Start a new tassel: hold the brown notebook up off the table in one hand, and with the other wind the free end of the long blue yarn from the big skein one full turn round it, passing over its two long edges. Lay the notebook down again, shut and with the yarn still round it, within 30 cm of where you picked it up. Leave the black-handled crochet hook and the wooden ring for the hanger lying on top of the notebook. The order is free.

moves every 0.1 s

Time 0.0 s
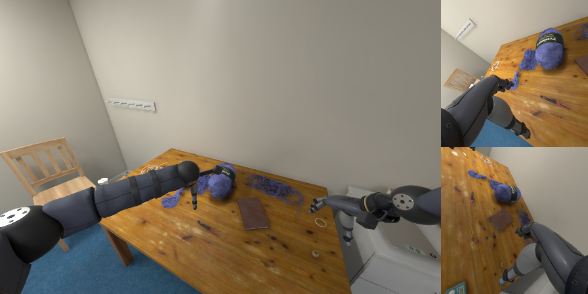C528 R585611330500600500465500594096t515488623i521606624m504606625r487607622l472604602e610505256 L470619366500600500535500406096t515512623i521394624m504394625r487393622l472396602e416567291 E480527

hold
Rt500499499i500502499
Rt500492497i500509496m500505498r500503499
Rt498485492i500516491m500513492r500510495l499505497
Rt499480487i500522484m500519487r500514491l499511492
Rt500483487i500518487m500518486r500520485l498518484
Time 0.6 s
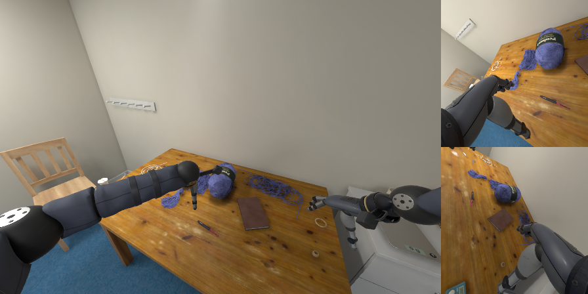C528 R585611330500600500465500594096t514474616i521619618m504618618r487615617l471609599e610505256 L470619366500600500535500406096t515512623i521394624m504394625r487393622l472396602e416567291 E480527

Rt499490490i500511489l499514487
Rt501496495m500506495r500510492
Rl499505494
hold
hold
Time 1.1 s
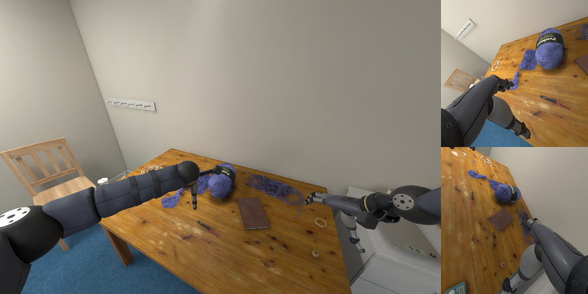C528 R585611330500600500465500594096t515464607i521630607m504630609r487631605l469625584e610505256 L470619366500600500535500406096t515512623i521394624m504394625r487393622l472396602e416567291 E480527

R500500502r500500499
R500499505502500501500
R501499509503501502500
R501498513503501502500
R501498516504501503500
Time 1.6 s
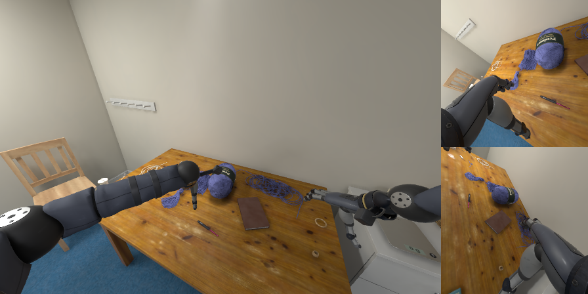C528 R585611334498600503466496594096t515464607i521630607m504630609r487631604l469625583e612507257 L470619366500600500535500406096t515512623i521394624m504394625r487393622l472396602e416567291 E480527

R502498520506501503500
R503497523506502504500
R504496527507502504500
R504496530508503504500
R505496532509504505500
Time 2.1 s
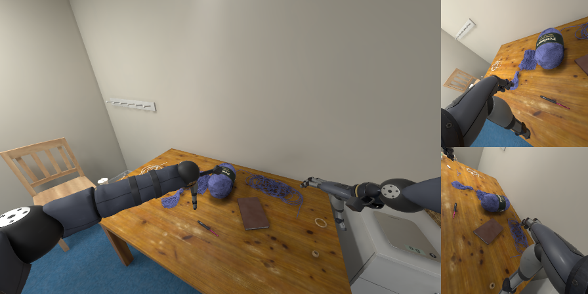C528 R586609348491598515470483594096t515464607i521630607m504630609r487631604l469625583e618515261 L470619366500600500535500406096t515512623i521394624m504394625r487393622l472396602e416567291 E480527

R506496534509504505500e516524509
R508497536509505505500e516527511
R510497539509507506500e516530513
R511498539508507506500e515532513
R511500539507508506500e513533515
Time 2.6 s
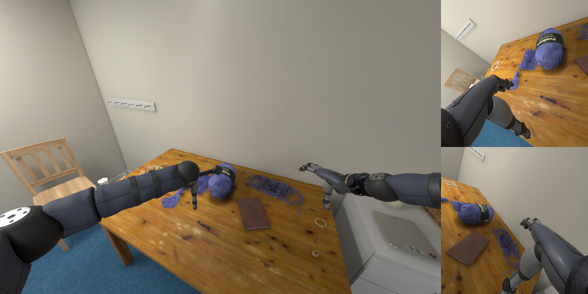C528 R590608369482593532483465592096t515464606i521630607m504630609r487631604l469625583e626530268 L470619366500600500535500406096t515512623i521394624m504394625r487393622l472396602e416567291 E480527

R511502539507509506500e511534517
R512505538505510506500e509536518
R511508538504510506500e507539519
R510512537502510507500e505541519
R509516535500510507500e502542520
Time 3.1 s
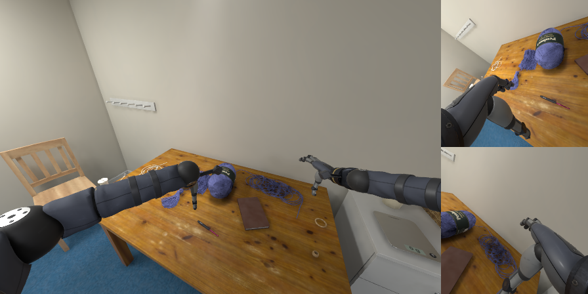C528 R596611390478588542504458590096t515464606i521630607m504630609r487631604l469625583e630549278 L470619366500600500535500406096t515512623i521394624m504394625r487393622l472396602e416567291 E480527

R507520534498509505500e498543523
R504525532496507503500
R503528528494505501500
R502529523492503497500
R499529519491499493500
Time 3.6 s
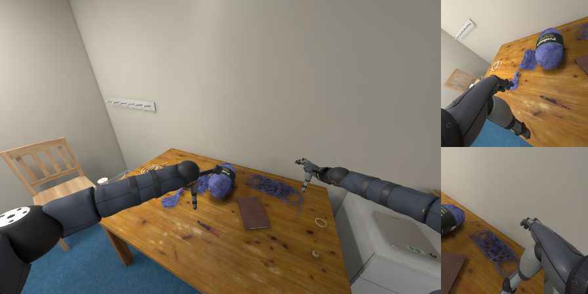C528 R598625406479591536517467593096t515464606i521630607m504630609r487631604l469625583e627572291 L470619366500600500535500406096t515512623i521394624m504394625r487393622l472396602e416567291 E480527

R497529514490495491500
R495528509489492489500
R493526506488489488500
R491524503488486488500
R489522500488483488500
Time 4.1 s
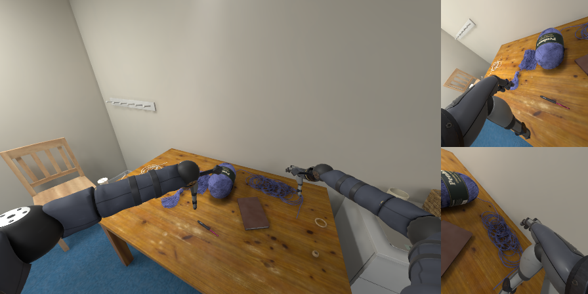C528 R596639410491598516499484599096t515464606i521630607m504630609r487631604l469625583e617584302 L470619366500600500535500406096t515512623i521394624m504394625r487393622l472396602e416567291 E480527

R486520498488481489500
R482517496489479491500
R480514495490477492500
R478511495491475494500
R476509494492474496500
